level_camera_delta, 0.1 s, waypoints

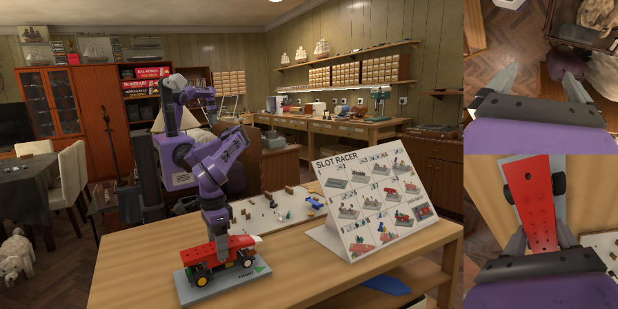R -74 404 598, 0 100 -1, -38 1 92, 59. L -156 205 1832, 0 100 0, -40 0 92, 94. Base. Camera 492, -2 24 97, 100 9 0

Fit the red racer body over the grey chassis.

R501505500501500500494 L500500500 B501500500
